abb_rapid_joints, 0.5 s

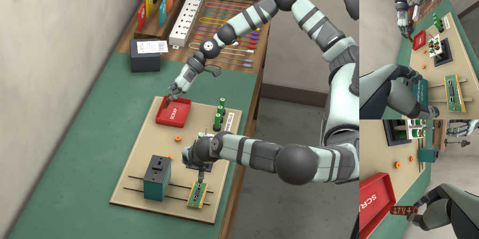R joints 124 34 30 93 -5 -11 -121, 622 -152 971, 64 -1 -77, 2 100 0, 5, tips 13 27 104, 13 52 105, 5 38 53, -8 36 47. L joints 148 47 25 117 20 -19 -75, 467 194 998, 0 0 -100, -57 82 0, 60, tips 12 -3 105, 20 -75 105, 5 -76 105, -9 -34 55. Torso joints 721. Base. Camera 265 1357 2236, 16 -73 -66, -97 -23 2
T_ROB_R: MoveAbsJ [124.0,34.0,29.7,93.4,-4.5,-11.4,-121.1], vmax, fine, tool0;
T_ROB_R: g_MoveTo 5.5;
T_ROB_R: Set_thumb [13.0,27.0,104.3];
T_ROB_R: Set_index [13.4,52.4,105.1];
T_ROB_R: Set_middle [5.3,37.6,52.7];
T_ROB_R: Set_ring [-8.4,35.6,47.2];
T_ROB_L: MoveAbsJ [147.9,47.1,24.9,117.2,20.0,-19.1,-74.9], vmax, fine, tool0;
T_ROB_L: g_MoveTo 59.7;
T_ROB_L: Set_thumb [12.1,-3.1,104.6];
T_ROB_L: Set_index [19.6,-75.0,105.4];
T_ROB_L: Set_middle [5.3,-75.7,105.4];
T_ROB_L: Set_ring [-8.6,-33.6,55.2];
Set_torso [721.1];
Set_base [0.0,0.0,0.0];

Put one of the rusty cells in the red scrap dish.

T_ROB_R: MoveAbsJ [122.7,33.8,29.7,93.3,-5.1,-10.3,-121.9], vmax, fine, tool0;
T_ROB_R: g_MoveTo 0.0;
T_ROB_R: Set_thumb [13.8,41.4,99.2];
T_ROB_R: Set_index [14.8,39.6,101.1];
T_ROB_R: Set_middle [5.3,37.7,52.7];
T_ROB_R: Set_ring [-8.3,34.8,47.7];
T_ROB_L: MoveAbsJ [147.8,47.1,24.9,117.2,20.0,-19.1,-75.0], vmax, fine, tool0;
T_ROB_L: g_MoveTo 60.1;
T_ROB_L: Set_thumb [12.2,-3.2,104.6];
T_ROB_L: Set_index [19.6,-75.2,105.4];
T_ROB_L: Set_middle [5.2,-75.2,105.4];
T_ROB_L: Set_ring [-8.6,-33.6,55.3];
Set_base [-0.2,-0.1,0.0];
